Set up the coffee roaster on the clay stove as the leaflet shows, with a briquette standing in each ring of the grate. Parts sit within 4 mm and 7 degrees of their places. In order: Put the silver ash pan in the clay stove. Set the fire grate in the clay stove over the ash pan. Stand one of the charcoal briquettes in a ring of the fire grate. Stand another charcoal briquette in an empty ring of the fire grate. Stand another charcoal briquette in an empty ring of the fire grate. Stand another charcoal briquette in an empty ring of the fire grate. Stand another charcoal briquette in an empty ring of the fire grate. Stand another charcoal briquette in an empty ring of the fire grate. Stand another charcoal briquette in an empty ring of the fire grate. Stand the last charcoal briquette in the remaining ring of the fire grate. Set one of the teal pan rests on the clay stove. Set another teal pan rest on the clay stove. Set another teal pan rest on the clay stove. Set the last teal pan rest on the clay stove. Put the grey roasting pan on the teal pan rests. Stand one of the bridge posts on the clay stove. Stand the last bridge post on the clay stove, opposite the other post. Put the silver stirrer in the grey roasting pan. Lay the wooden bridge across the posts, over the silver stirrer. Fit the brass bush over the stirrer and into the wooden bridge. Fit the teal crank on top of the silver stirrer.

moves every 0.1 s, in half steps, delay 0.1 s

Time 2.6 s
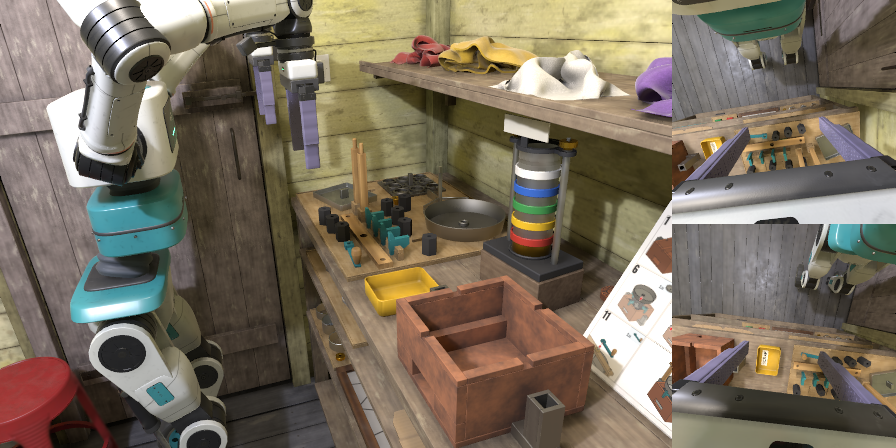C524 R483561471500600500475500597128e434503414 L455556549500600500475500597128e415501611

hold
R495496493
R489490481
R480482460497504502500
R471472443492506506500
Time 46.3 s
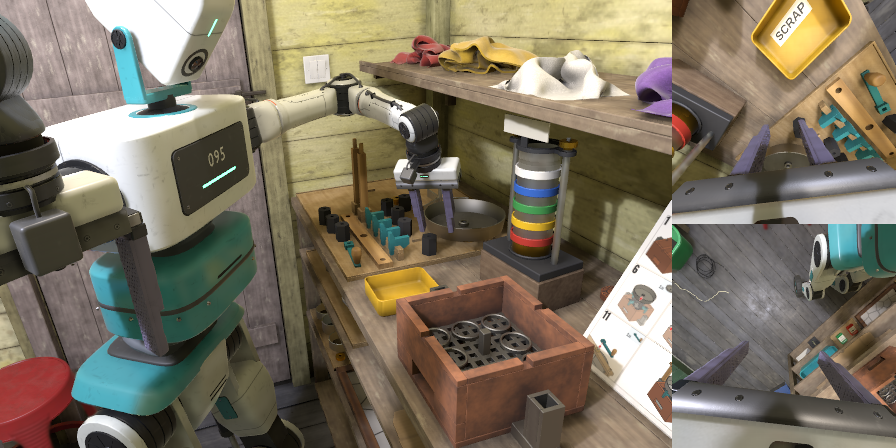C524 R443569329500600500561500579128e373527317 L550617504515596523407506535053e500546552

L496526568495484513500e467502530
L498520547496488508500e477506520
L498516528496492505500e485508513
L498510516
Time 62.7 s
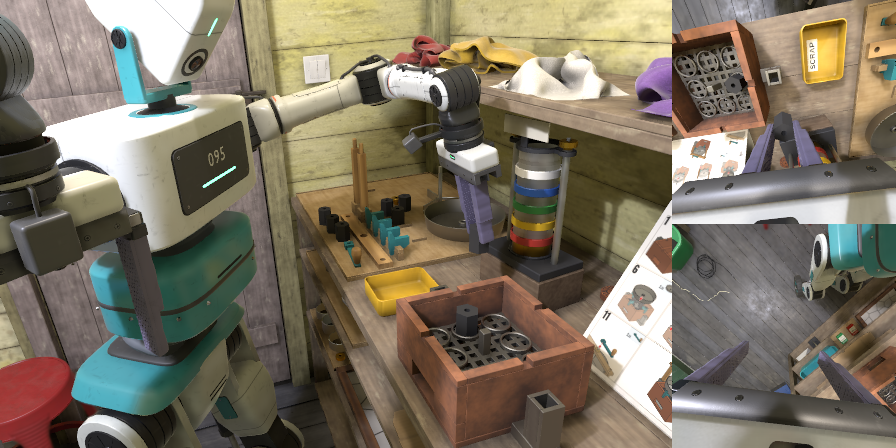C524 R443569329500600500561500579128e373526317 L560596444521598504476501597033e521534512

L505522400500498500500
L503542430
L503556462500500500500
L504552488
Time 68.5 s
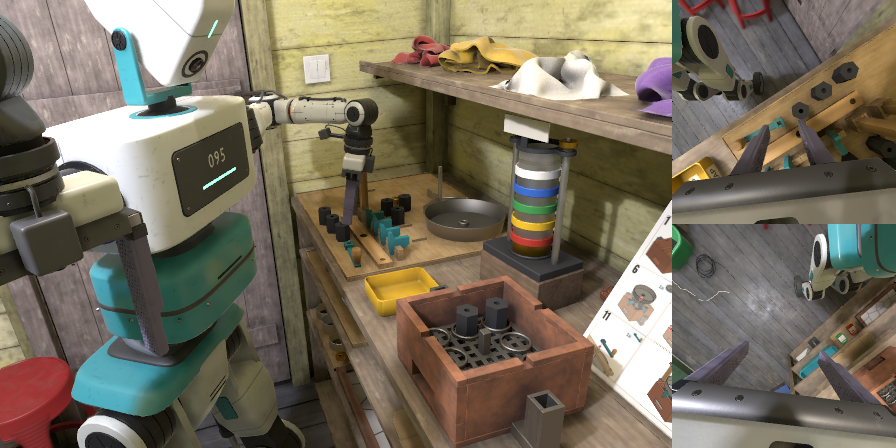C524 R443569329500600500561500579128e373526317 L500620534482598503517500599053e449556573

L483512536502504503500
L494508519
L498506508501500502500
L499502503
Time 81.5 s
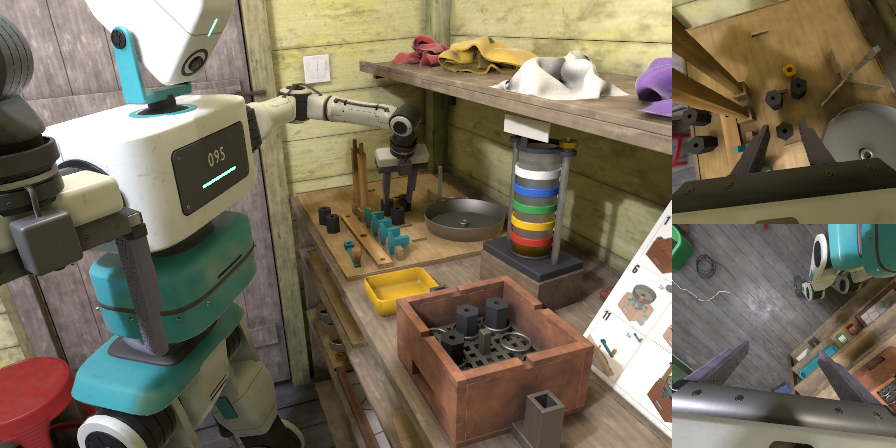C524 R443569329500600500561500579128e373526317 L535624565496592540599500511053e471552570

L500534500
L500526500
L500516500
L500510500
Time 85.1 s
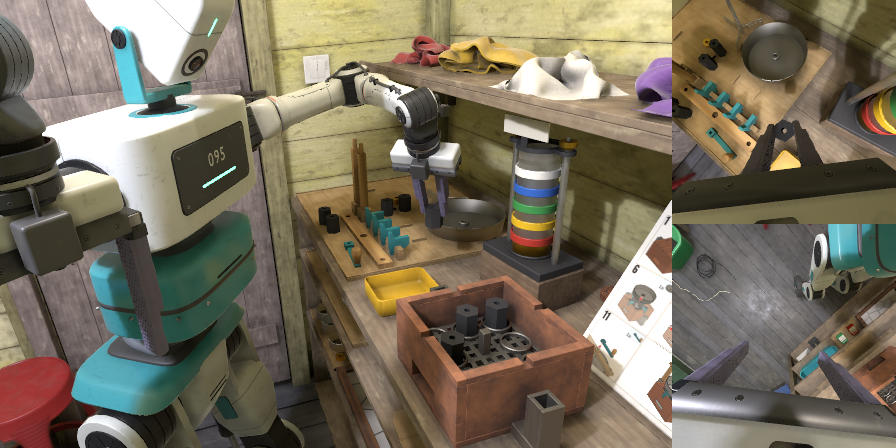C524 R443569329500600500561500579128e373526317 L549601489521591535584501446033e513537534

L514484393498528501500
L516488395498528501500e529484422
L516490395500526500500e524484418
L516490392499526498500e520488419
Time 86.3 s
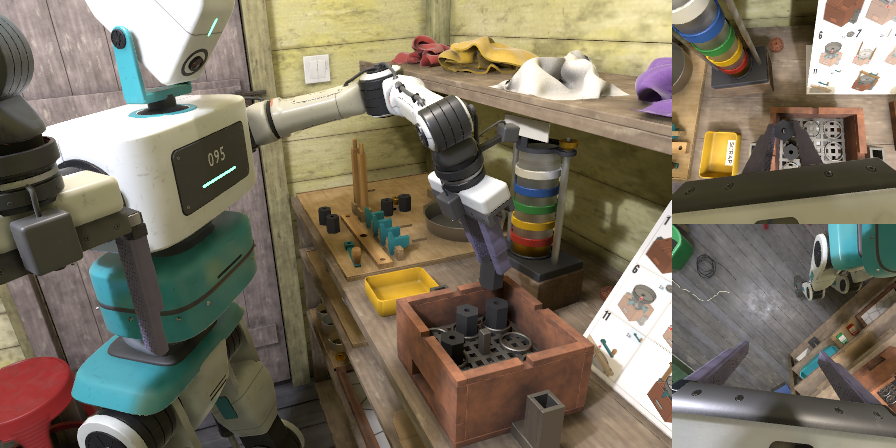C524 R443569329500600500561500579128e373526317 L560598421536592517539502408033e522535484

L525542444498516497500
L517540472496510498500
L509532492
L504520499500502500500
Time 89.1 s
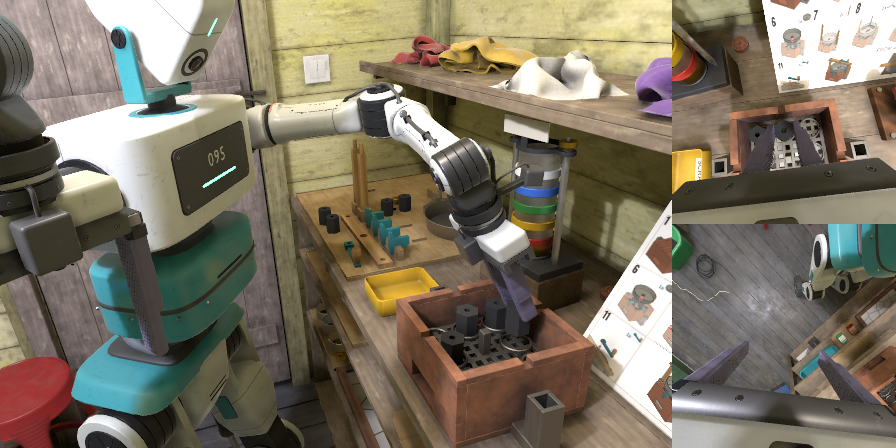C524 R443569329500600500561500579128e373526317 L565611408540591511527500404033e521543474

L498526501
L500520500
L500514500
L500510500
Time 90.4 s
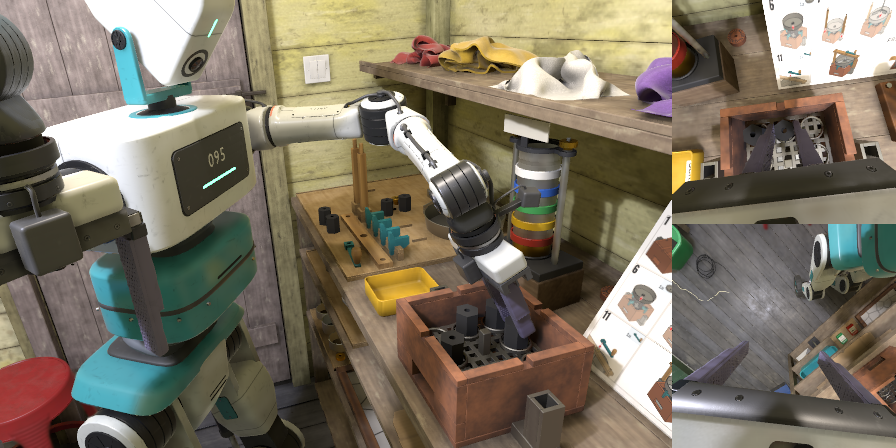C524 R443569329500600500561500579128e373527317 L565617408541591511528499404033e521545474

L500448500
L499440503
L498444516497496499500
L495460532494492502500
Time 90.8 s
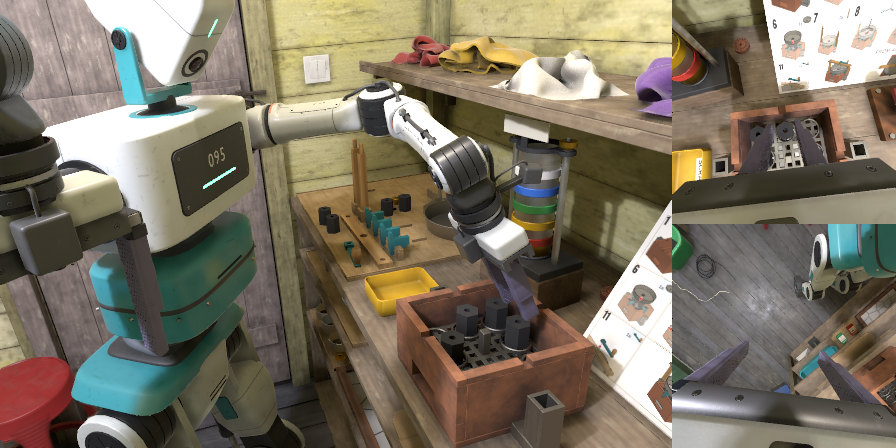C524 R443569329500600500561500579128e373527317 L565607408541591511527499404049e520541474

L495480557491488504500
L494498579486484505500e514492595
L492510595485482506500
L491516603486480507500
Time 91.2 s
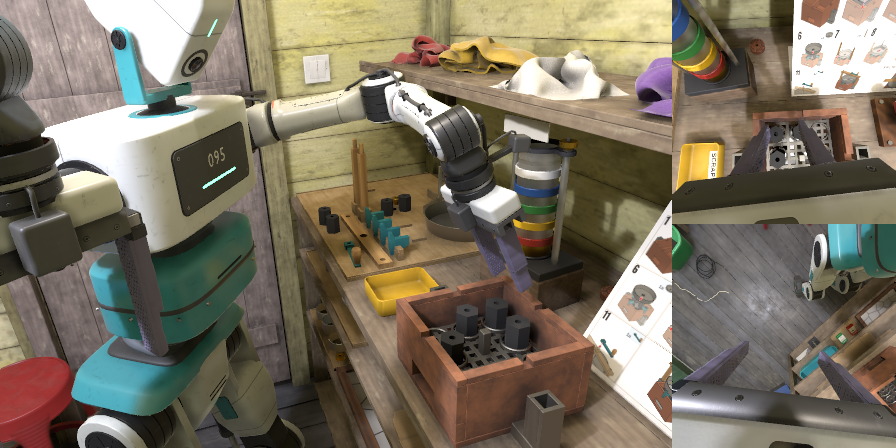C524 R443569329500600500561500579128e373526317 L564602423538592507537491408053e523538495

L491520608486480507500
L493522607486482507500
L490526606487482509500e473516610
L489530604486480512500e464514607
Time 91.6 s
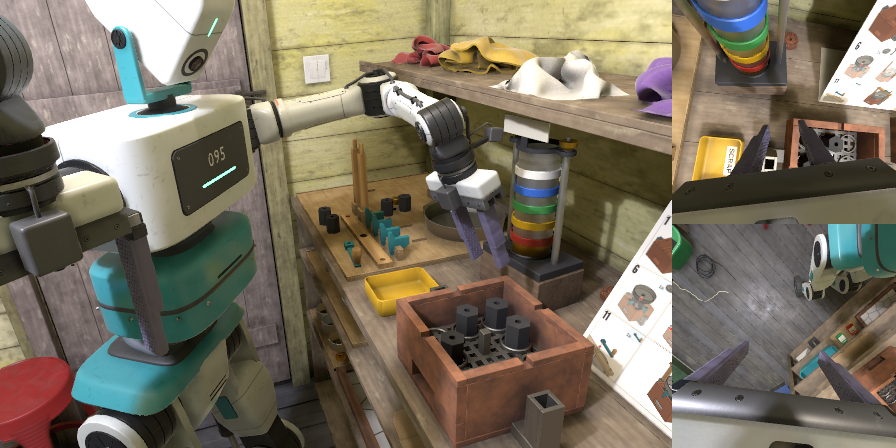C524 R443569329500600500561500579128e373527317 L562606443534594502549484414053e521541515

L489532604485480510500
L488534603485480510500
L487532601483482511500
L487532601483482511500
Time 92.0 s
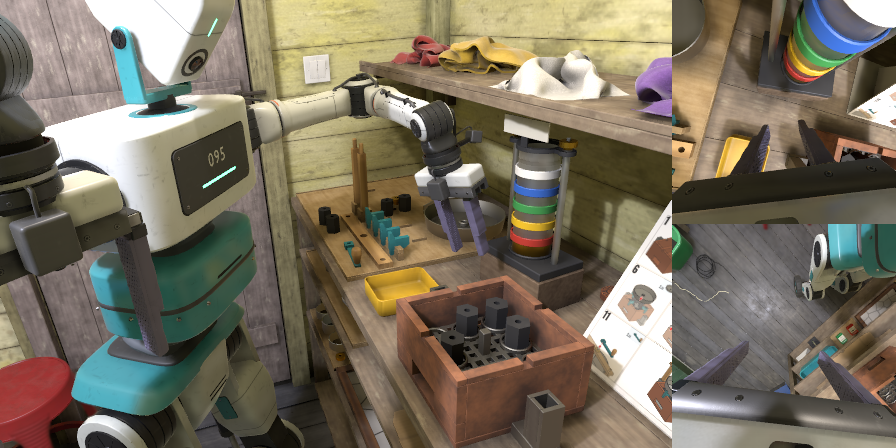C524 R443569329500600500561500579128e373527317 L559613468526596494564478426053e508547543

L486532604485484510500
L485530602485486510500
L485528602484486508500
L485526602484486508500
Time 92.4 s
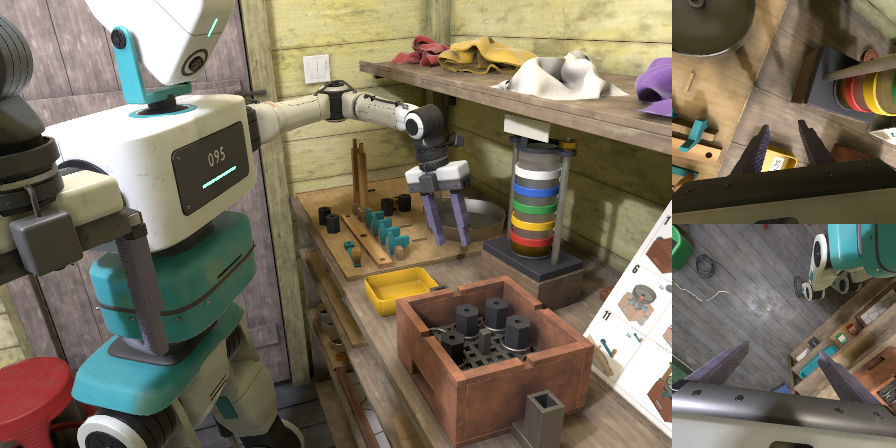C524 R443569329500600500561500579128e373527317 L556619488521597486573475436053e495550556

L482522602483484511500
L481518603482484512500
L478514602480482516500
L476508603479482519500
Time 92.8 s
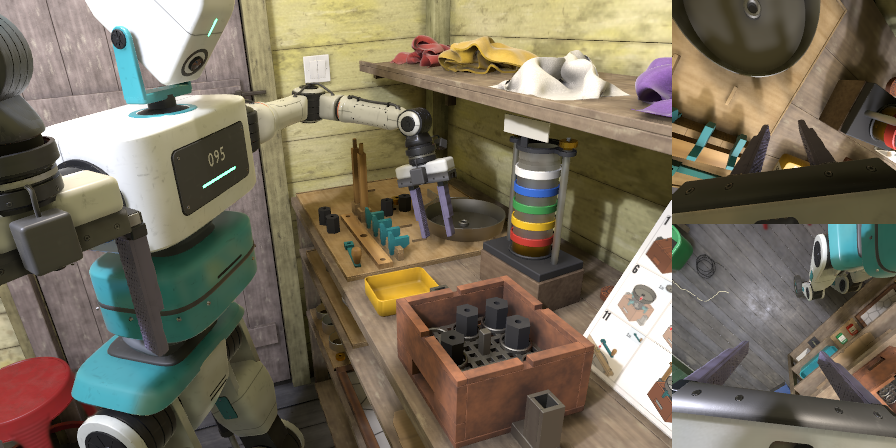C524 R443569329500600500561500579128e373527317 L552624511515596475581473448053e478551567

L473504603480482524500
L472500601481482525500
L468494599481482525500
L467490600484484526500
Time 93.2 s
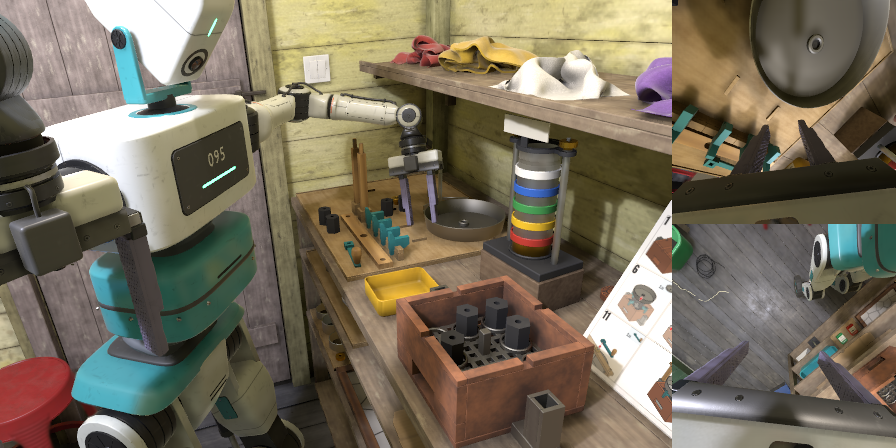C524 R443569329500600500561500579128e373527317 L547625533504592461591480464053e470551570

L465486601490488524500
L465484601495490521500
L462484604500492514500
L461484602507494510500
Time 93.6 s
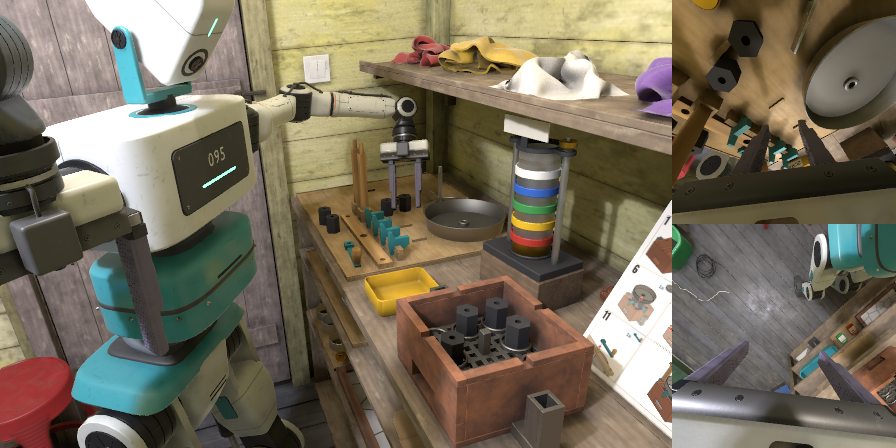C524 R443569329500600500561500579128e373527317 L539622555493587452597494475053e472551569

L464488592512498507500
L469496579514500503500
L478504556512502499500
L486512536509502499500
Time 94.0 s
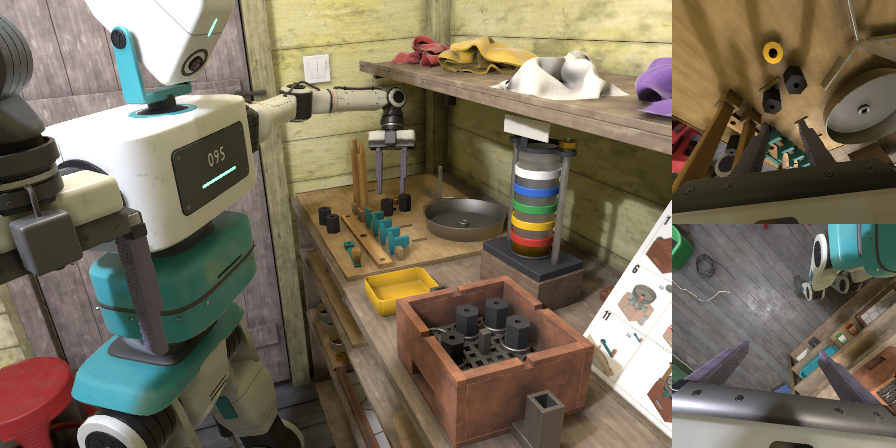C524 R443569329500600500561500579128e373527317 L531619575491590457597499478053e471551570

L494514519
L497510507
L500506500
hold
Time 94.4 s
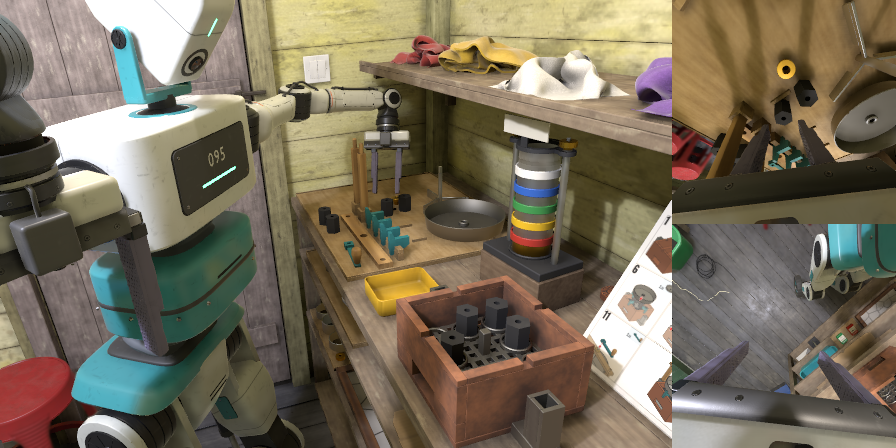C524 R443569329500600500561500579128e373527317 L529622580491591460597500477053e471551570

hold
hold
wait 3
L502512499
L501528497
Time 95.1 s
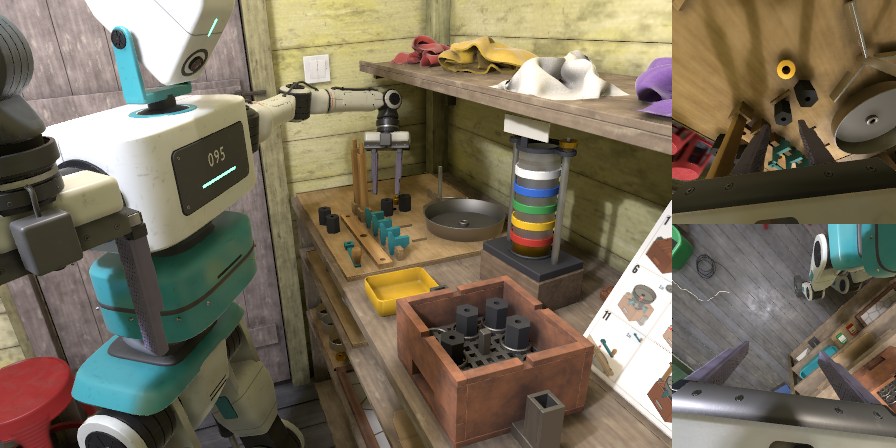C524 R443569329500600500561500579128e373527317 L529622580491591460597500477053e471551570

L501534497
L500532500
L500526500
L500518500
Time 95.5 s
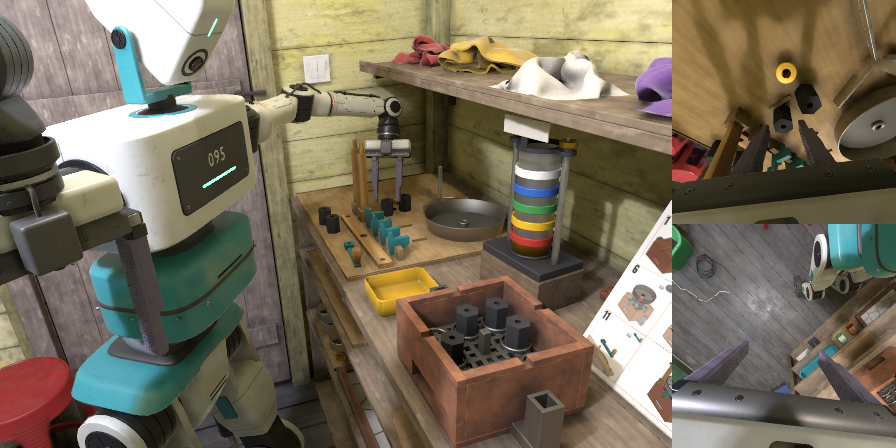C524 R443569329500600500561500579128e373527317 L529629580491591460597500477053e472552569

L500508500
L500504500
hold
L500502500
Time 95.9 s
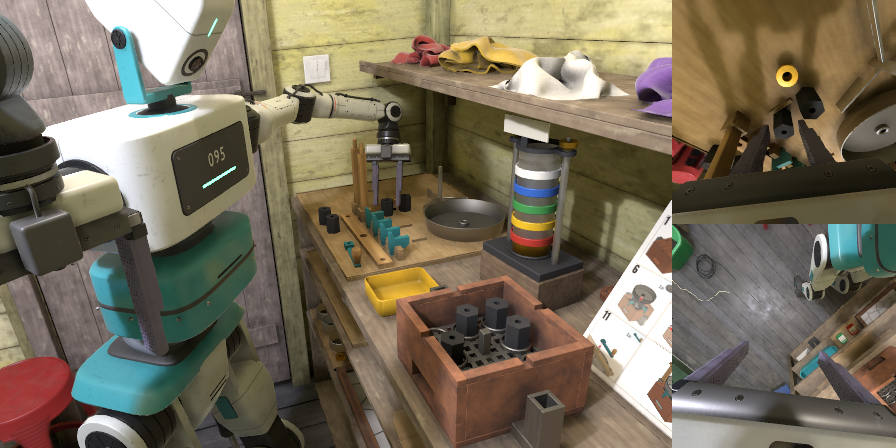C524 R443569329500600500561500579128e373527317 L529631580491591460597500477053e473552569

L500500500501500502469
L500500500
hold
hold
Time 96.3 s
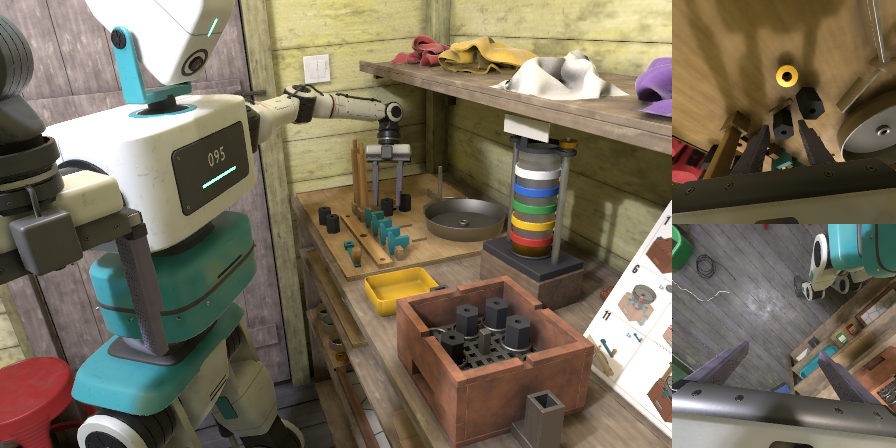C524 R443569329500600500561500579128e373527317 L529631580490591461597500477053e473552569

hold
hold
hold
hold
L500486500
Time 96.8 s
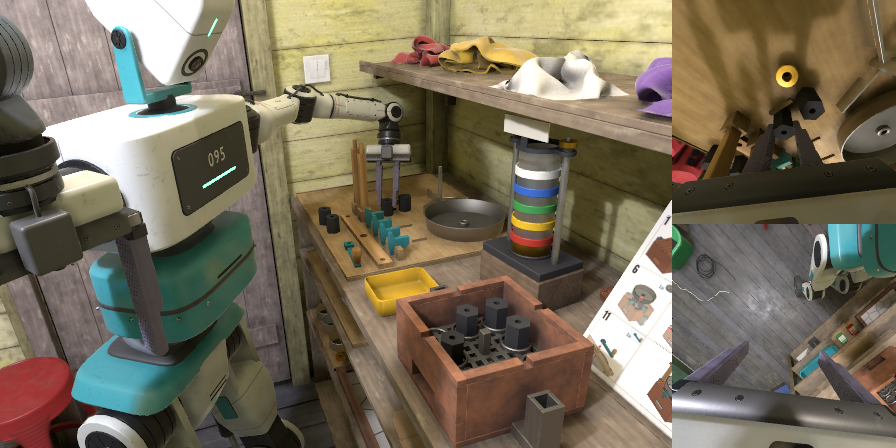C524 R443569329500600500561500579128e373527317 L529631580490591461597500477033e473552569

L501474497
L506472484497500499500
L515478465494500499500
L528484442493500500500
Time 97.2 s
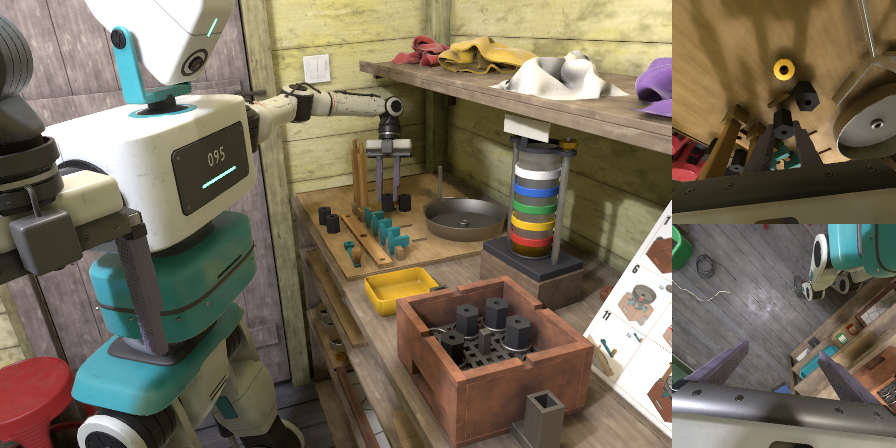C524 R443569329500600500561500579128e373527317 L531626576491591459597500477033e472551569

L534488421490500500500
L535490406489498498500
L534492397489496498500
L532492394487494499500
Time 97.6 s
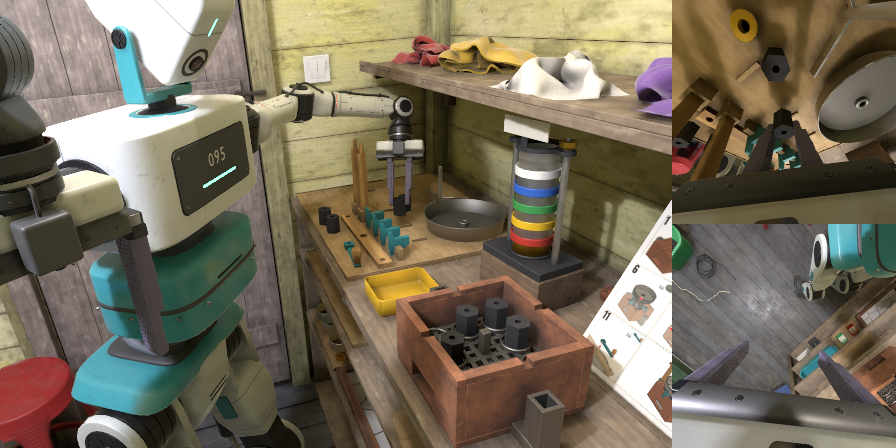C524 R443569329500600500561500579128e373526317 L538624560492588454597498478033e472551569

L529492393487492499500
L526490393490490500500
L522488393490488500500
L517486394490486500500
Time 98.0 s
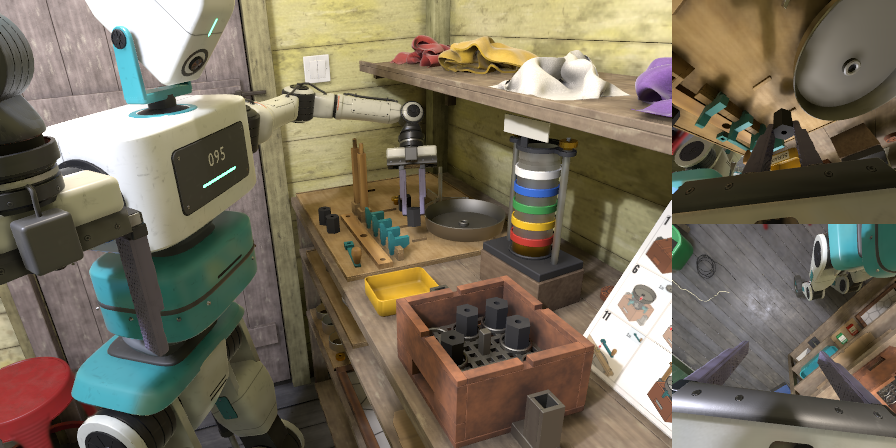C524 R443569329500600500561500579128e373526317 L544622533496584446599496486033e473551569

L513484392490484500500
L512482393491484501500
L509482392493482500500
L504480393494480502500
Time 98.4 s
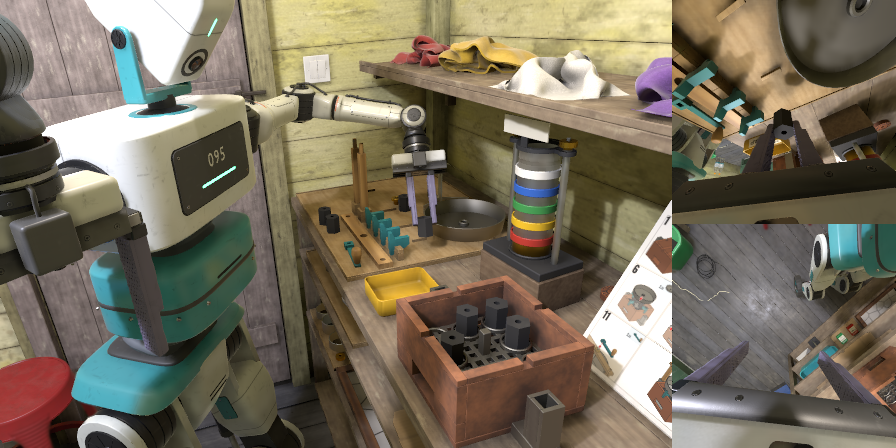C524 R443569329500600500561500579128e373526317 L547618509503581441600496498033e474551569

L501476395495480503500
L501476395495478503500
L499474396495476503500
L498472397498476504500
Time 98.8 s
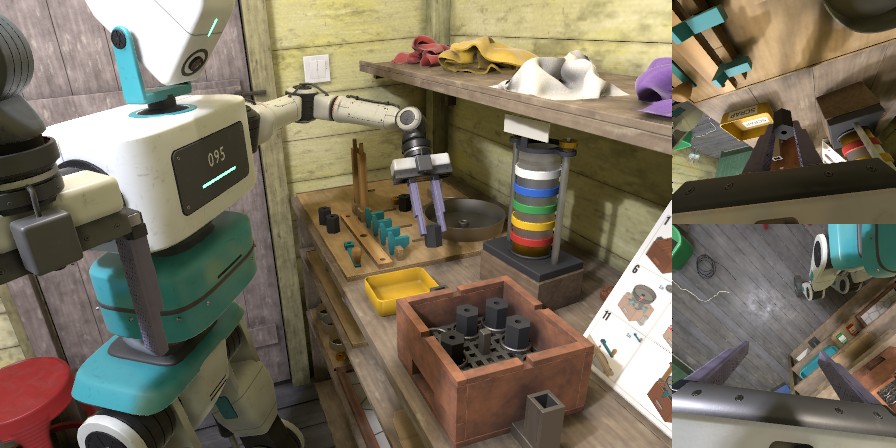C524 R443569329500600500561500579128e373526317 L547613486511579440599498515033e477552567

L498470397499476506500
Re500500500 L499470399499474506500e551496475
L499468399499474506500
L500466401502474506500
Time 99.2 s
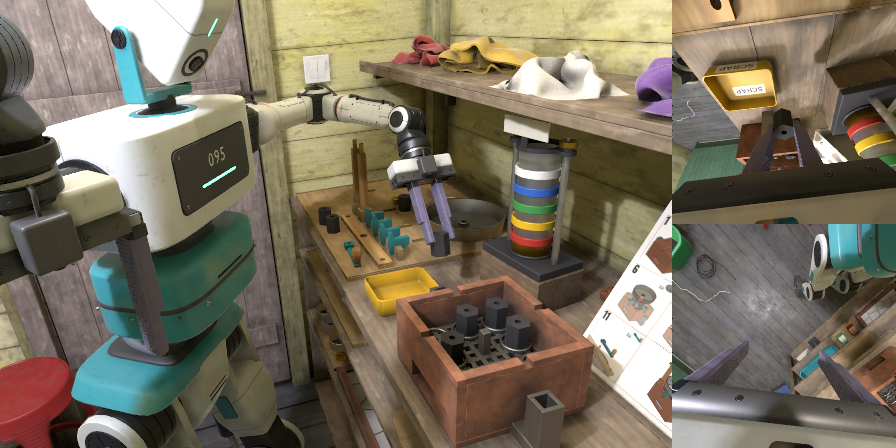C524 R443569329500600500561500579128e373526317 L547606464519580443594501533033e488552562

L500470401505474507500
L507470401505474507500
L510470401505474507500
L514472401506476505500
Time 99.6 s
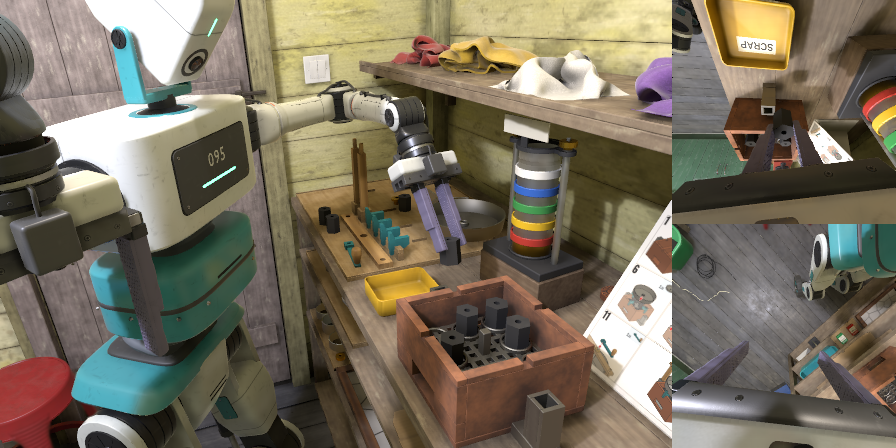C524 R443569329500600500561500579128e373526317 L548600442525583450586504550033e505549546

L517474401508476504500e574470389
L526480403508478504500e562466385
L531484404508480504500
L537492405508484504500
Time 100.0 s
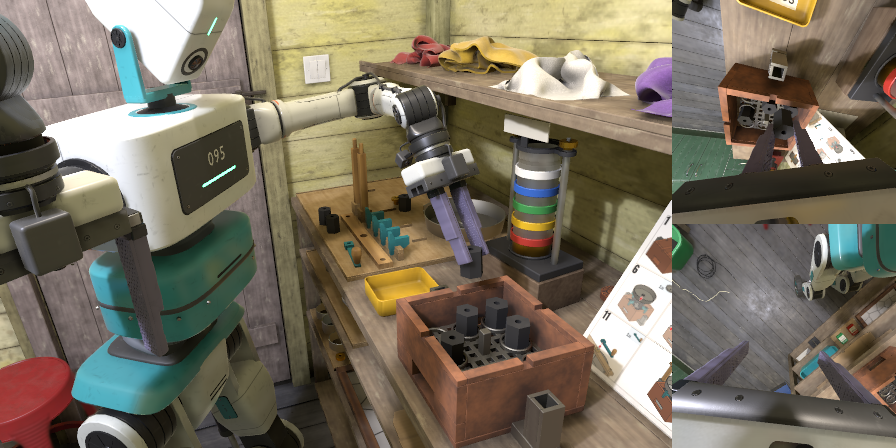C524 R443569329500600500561500579128e373526317 L553596421529587460577503564033e520543521

L541500404509486503500
L547512410508490502500
L549524416508492502500
L546540432507496503500
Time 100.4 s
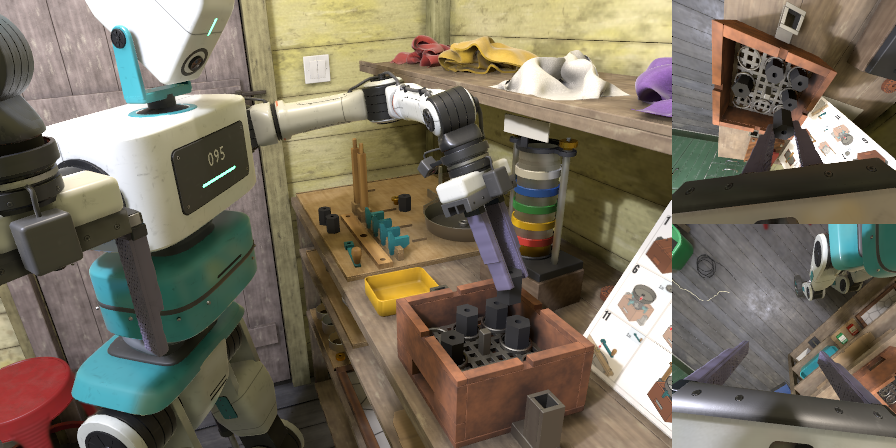C524 R443569329500600500561500579128e373526317 L563598401529591470571501570033e524542494

L537550451503498501500
L522548473500498500500e497518461
L512538489500500500500
L505524497
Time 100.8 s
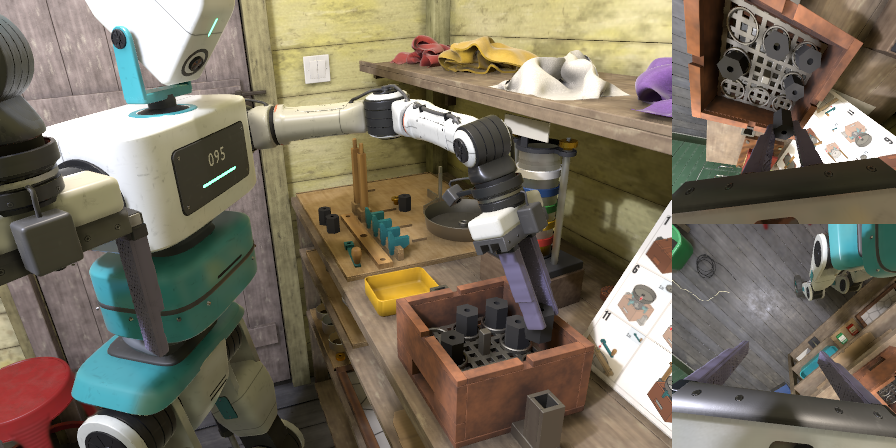C524 R443569329500600500561500579128e373526317 L568606394529592472570500572033e523545484

L502516499
hold
hold
hold
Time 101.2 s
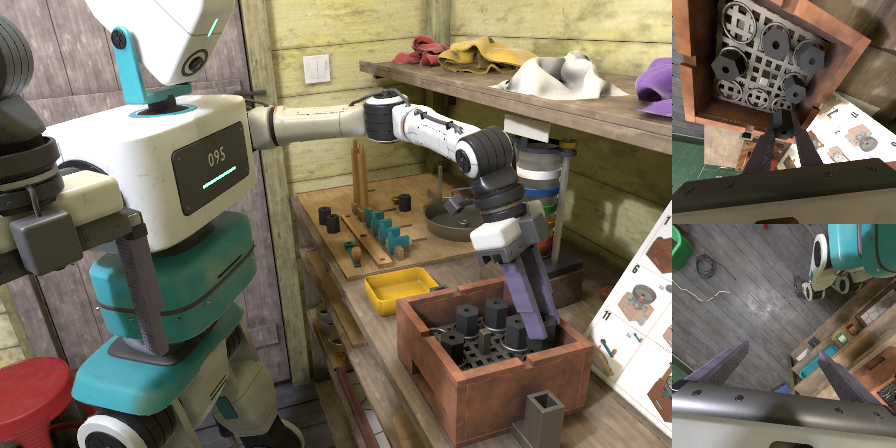C524 R443569329500600500561500579128e373527317 L568609393529591472570500571033e523547483

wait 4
L501508502
L503516501
L502524499
L499528498
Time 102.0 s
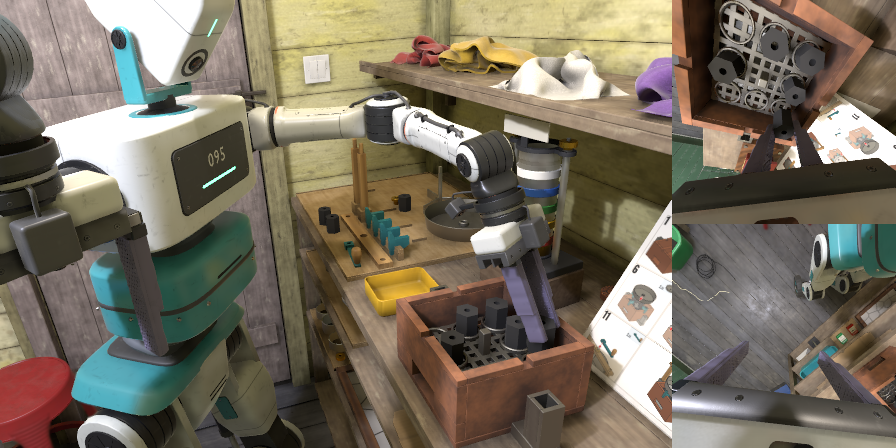C524 R443569329500600500561500579128e373527317 L569612394529592472570500571033e523549483

L500528500
L500526500
L500522500
L500516500
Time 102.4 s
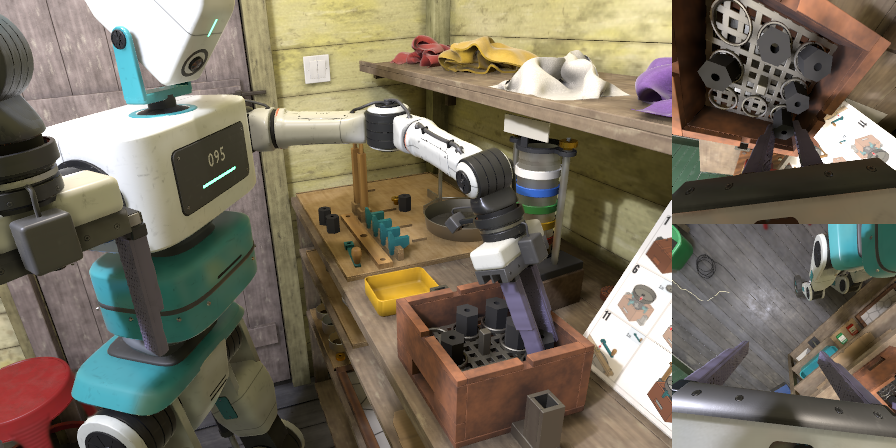C524 R443569329500600500561500579128e373527317 L569618394529592472570500571033e523551483

L500510500
L500506500
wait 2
L500502500500500500510
L500498500500500500506
L501486502
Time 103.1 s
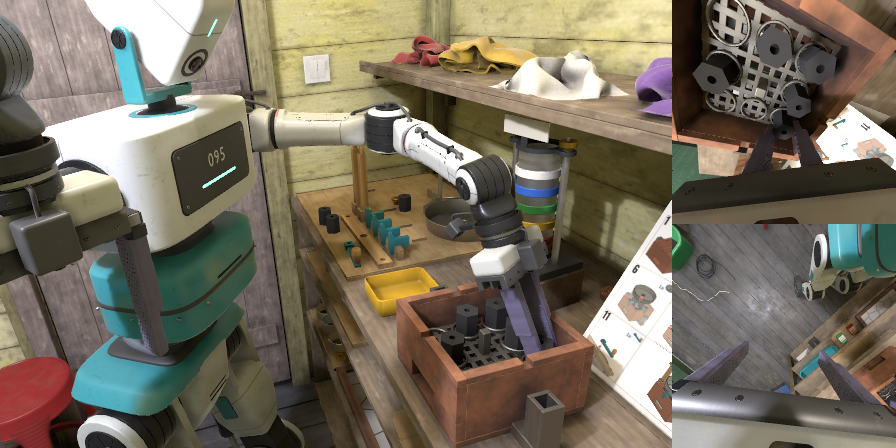C524 R443569329500600500561500579128e373527317 L569619393529591472570500571033e523553483

L501468502500500500520
L505446504
L501438504e501466504
L494442519500494500500e501462519
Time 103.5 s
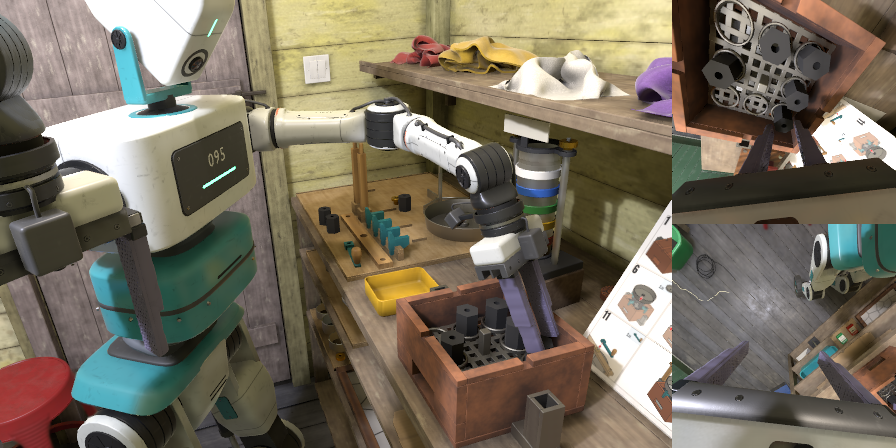C524 R443569329500600500561500579128e373526317 L569611394529591472570500571039e523548484

L481452540498488504500
L469464565496482508500
L462470586496476508500
L456482595495474511500
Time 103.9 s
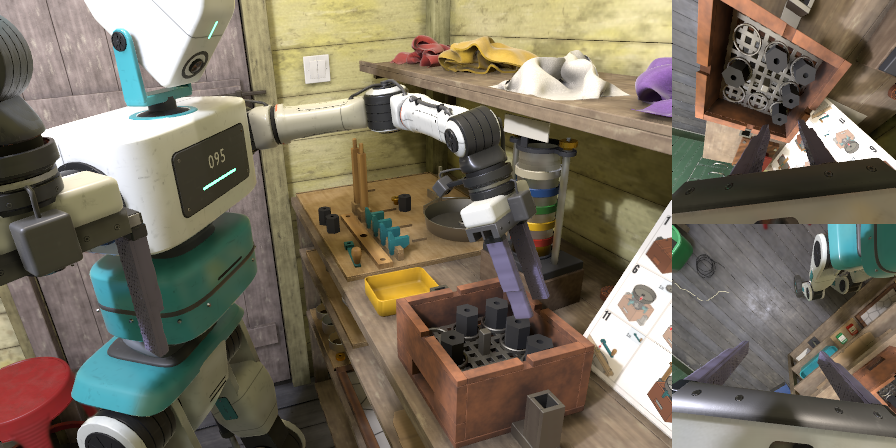C524 R443569329500600500561500579128e373527317 L564602404529592473562504578053e524543498

L456490598495472511500
L457500600496472512500e484494593
L454504599496472512500
L454510599496472512500
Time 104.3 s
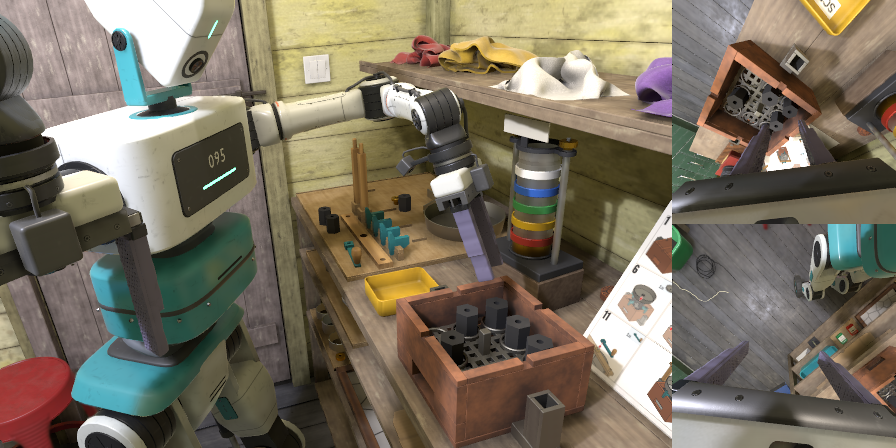C524 R443569329500600500561500579128e373527317 L556600423528592474546510588053e522542514

L454514599496472512500
L454516599497474514500
L454516599497474514500
L454518599499474513500
